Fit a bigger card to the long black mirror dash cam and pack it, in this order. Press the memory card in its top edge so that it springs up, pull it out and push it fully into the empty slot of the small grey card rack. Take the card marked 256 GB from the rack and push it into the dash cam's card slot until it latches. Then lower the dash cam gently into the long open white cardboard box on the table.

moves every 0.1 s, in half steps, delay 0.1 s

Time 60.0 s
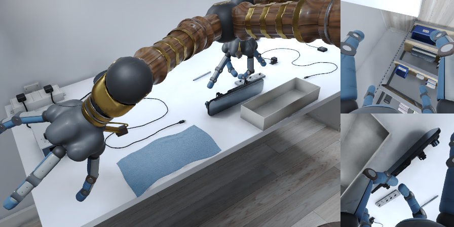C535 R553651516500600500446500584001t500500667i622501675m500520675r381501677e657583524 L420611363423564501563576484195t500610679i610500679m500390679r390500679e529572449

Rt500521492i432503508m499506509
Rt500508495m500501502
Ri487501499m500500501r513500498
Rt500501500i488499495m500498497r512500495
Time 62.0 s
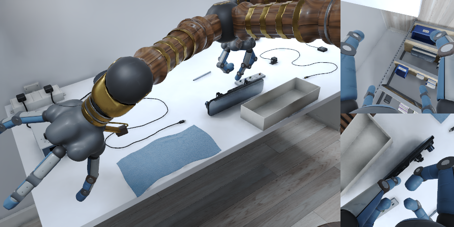C535 R552652518495595470442522578015t500500678i534500632m500534632r466500632e659588523 L420611363424564501563576484195t500610679i610500679m500390679r390500679e529572449

R502500510472496506500
R501500507475496505500
R502500505482498505500
R501500503487498505500
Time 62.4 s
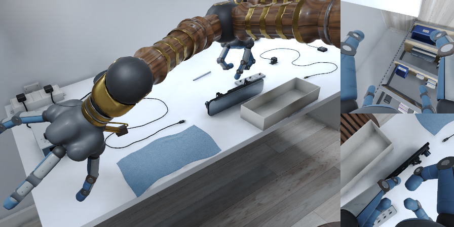C535 R552652520492587451438535571015t500500678i534500632m500534632r466500632e657590521 L420610363423564501563576484195t500610679i610500679m500390679r390500679e529572449

hold
hold
R504498500
hold
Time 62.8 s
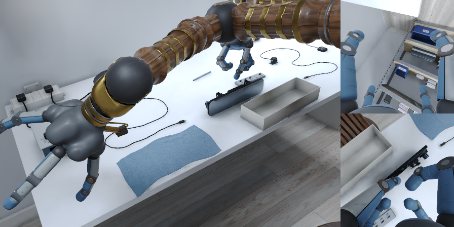C535 R552652520491584447437537568015t500500678i534500632m500534632r466500632e656591521 L420611363423564501563576484195t500610679i610500679m500390679r390500679e529572449

hold
hold
R499508488
R497518479
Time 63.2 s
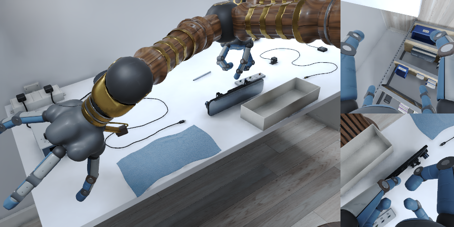C535 R551652519491584447437537569015t500500678i534500632m500534632r466500632e656591520 L420610363423564501563576484195t500610679i610500679m500390679r390500679e529572449

R498520481
R499514488
R501512494
R502510496
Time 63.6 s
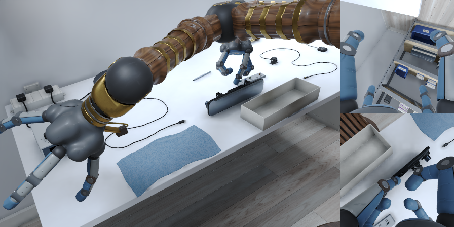C535 R551656517491584447437537569015t500500678i534500632m500534632r466500632e656594519 L420611363423564501563576484195t500610679i610500679m500390679r390500679e529572449

R503506499
hold
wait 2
R504498497
hold
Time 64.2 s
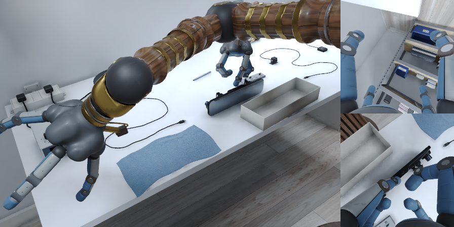C535 R551657517491584447437537569015t500500678i534500632m500534632r466500632e656594519 L420611363423564501563576484195t500610679i610500679m500390679r390500679e529572449

hold
hold
R501496498
hold
hold
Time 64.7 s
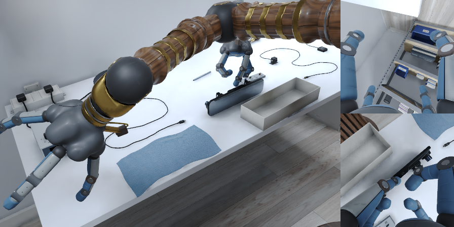C535 R550657516491584447437537569015t500500678i534500632m500534632r466500632e656594519 L420611363423564501563576484195t500610679i610500679m500390679r390500679e529572449

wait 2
R504500500
R504502500
hold
R504500497
R504500497
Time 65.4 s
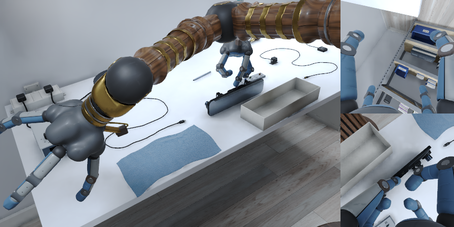C535 R551658516491584447437537569015t500500678i534500632m500534632r466500632e656594519 L420611363423564501563576484195t500610679i610500679m500390679r390500679e529572449

R503500499t500501500
R503500499t500501500
hold
Rt500499501
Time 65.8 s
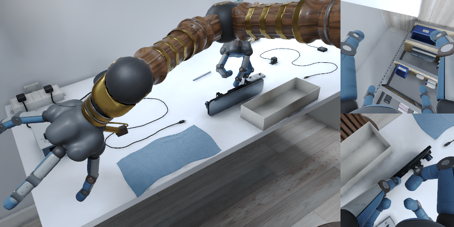C535 R551658516491584447437537569014t500501678i534500632m500534632r466500632e656594519 L420611363423564501563576484195t500610679i610500679m500390679r390500679e529572449

hold
R503496499
R503494499
R503494499t500499500
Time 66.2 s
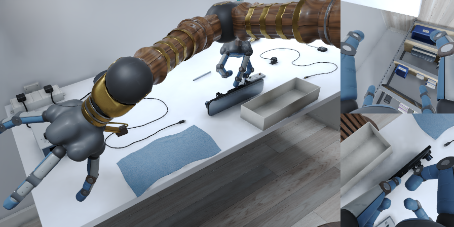C535 R551658516491584447437537569014t500501679i534500632m500534632r466500632e656594519 L420611363423564501563576484195t500610679i610500679m500390679r390500679e529572449

hold
hold
R502498501
hold
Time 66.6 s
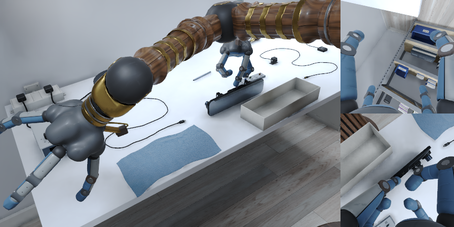C535 R551658516491584447437537569015t500500679i534500632m500534632r466500632e656594519 L420611363423564501563576484195t500610679i610500679m500390679r390500679e529572449

hold
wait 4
R502500496
hold
R503500499
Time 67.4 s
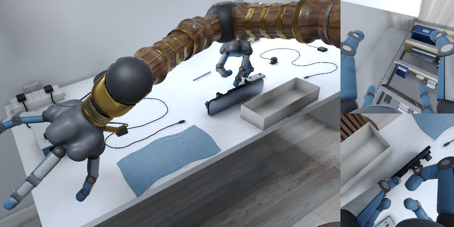C535 R550658516491584447437537569015t500500678i534500632m500534632r466500632e655594519 L420611363423564501563576484195t500610679i610500679m500390679r390500679e529572449

R503500499
hold
hold
hold
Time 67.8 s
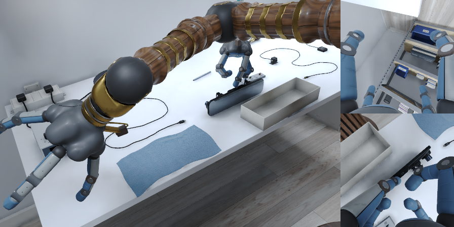C535 R550658516491584447437537569015t500500678i534500632m500534632r466500632e655594519 L420611363423564501563576484195t500610679i610500679m500390679r390500679e529572449

hold
R503496499
R505496498
hold
R505498498
hold
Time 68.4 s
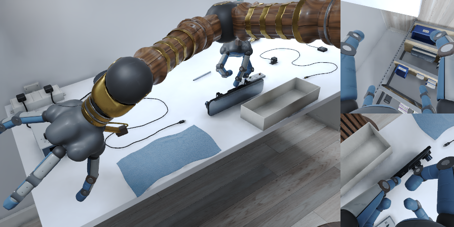C535 R551658516491584447437537569015t500500678i534500632m500534632r466500632e656594519 L420611363423564501563576484195t500610679i610500679m500390679r390500679e529572449

hold
hold
hold
R503496499t500499501
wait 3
